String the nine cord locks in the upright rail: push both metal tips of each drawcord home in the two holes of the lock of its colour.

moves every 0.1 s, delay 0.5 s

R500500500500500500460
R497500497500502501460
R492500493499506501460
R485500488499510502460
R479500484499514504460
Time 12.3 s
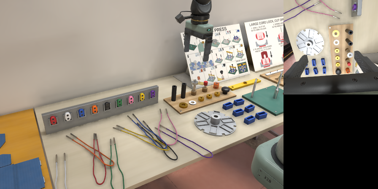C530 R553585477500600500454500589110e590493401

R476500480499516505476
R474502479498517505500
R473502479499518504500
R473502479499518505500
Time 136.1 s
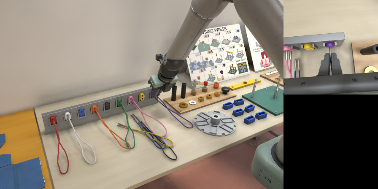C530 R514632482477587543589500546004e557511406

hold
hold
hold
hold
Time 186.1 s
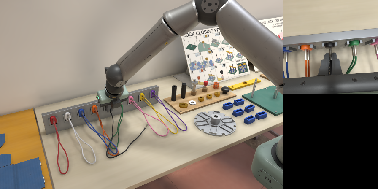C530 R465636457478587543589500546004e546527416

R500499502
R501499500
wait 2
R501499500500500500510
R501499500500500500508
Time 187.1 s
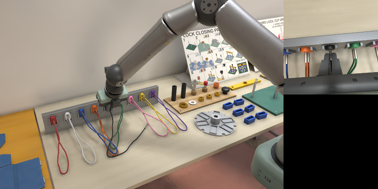C530 R465636458477587544589500546013e546527415

R502487498500503500500
R507481496500510500500
R512479493500516500500
R519481490500520499500
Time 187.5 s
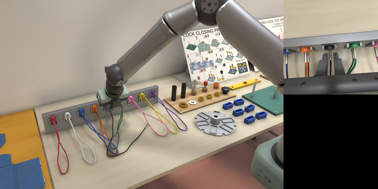C530 R465636458477587544589500546012e547527415

R525485487500522499500
R529491486500523500500
R531497485500523500500
R531501485500523500500
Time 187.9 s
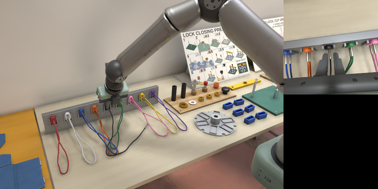C530 R467629456481587546593501537012e548522412

R530503484500523499500
R531506485500523499500
R529508485500522500500
R524509487500518500500e497499492
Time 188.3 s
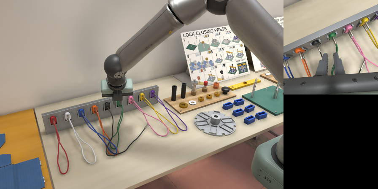C530 R479624451498587550600500504012e550517405

R519509490500514499500
R512506493500508499500
R508504496
hold
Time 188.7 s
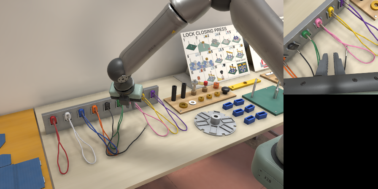C530 R494626443517587547594500466012e550515402

hold
hold
R499510500500498500500
R498521500500497500500
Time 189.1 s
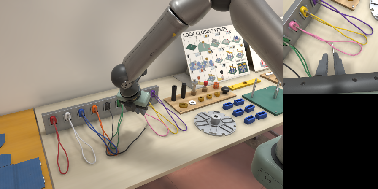C530 R500629440524586544588500453012e549514400

R499531500500497500500
R500536500500497500500
R500530500
R500520501
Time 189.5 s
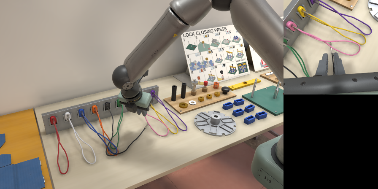C530 R500629440523586545589500454012e548515400

R503509505
R506503510
R508500513
R508501512
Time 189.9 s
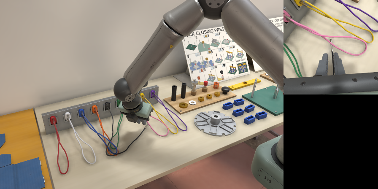C530 R500643440522586545591499458012e542523402

R505503508
R502504503
R500504500
R500503499
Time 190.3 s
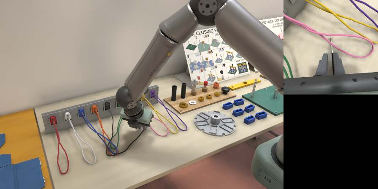C530 R502647443521586545591500458012e542524403

R500502500
R500501500
hold
hold
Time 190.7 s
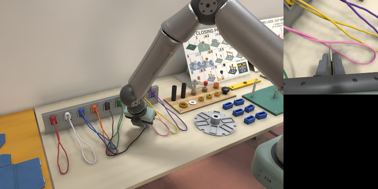C530 R503648445521586545591500458012e542524405

R500501500500499500488
hold
hold
hold
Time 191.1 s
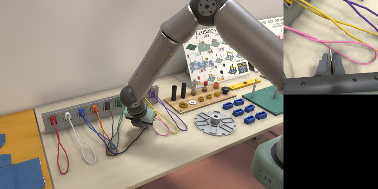C530 R503649445521586546591500458012e542525405

R498500499
R496497497
R494494495500496500500
R494493495500489500500
R493493496500484500500
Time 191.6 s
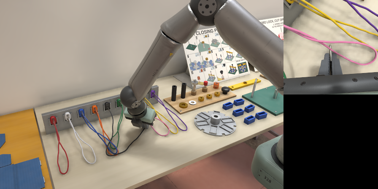C530 R503649445521586546591500459004e542525404

R492492497500481500500
R492491497500480500500
R493491496499479500500
R491489496499482500500
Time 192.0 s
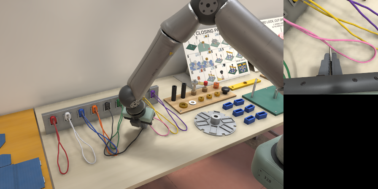C530 R501646443516586548595500469004e543523403

R489486495500487500500
R487478497500490501500
R486468500500491500500
R480463503500490500500
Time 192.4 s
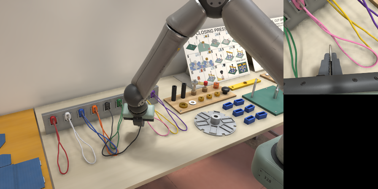C530 R497642442501587550600500499004e546518401

R468465503500486500500
R460480505500483500500
R458503509500482500500
R464518514500485500500
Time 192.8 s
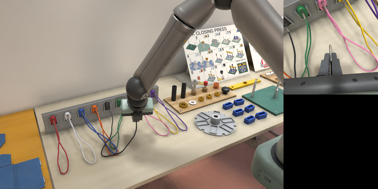C530 R492633441493587549599500513004e552512400

R476522518500489501500
R487517518500494501500
R492509516
R494503510
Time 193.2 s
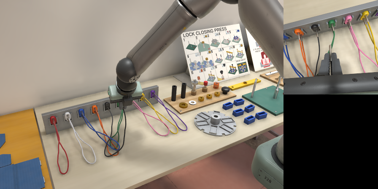C530 R476625443482587546593500536004e553513404

R497501506
R499500503
hold
hold
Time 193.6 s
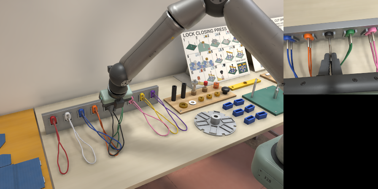C530 R468632451477587544589500546004e549521411

R498500504
R496500509
R496500509
R496500507
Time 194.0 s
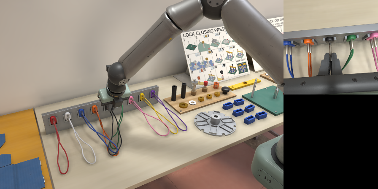C530 R468632452477587544589500546004e548522412

R496500508
R495500509
R496500508
R496500509501499501500
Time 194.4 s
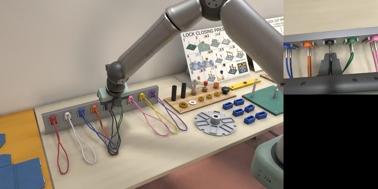C530 R466632455477587544589500546004e548524413

R496500508
hold
hold
R499500501
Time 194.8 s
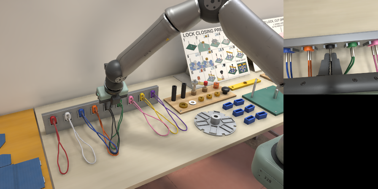C530 R465632457478587543589500546004e548525415

R500500500
R501499499
hold
hold
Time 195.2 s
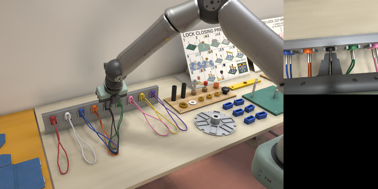C530 R465632458477587543589500547004e548526416

R500500499500500500526
hold
hold
hold
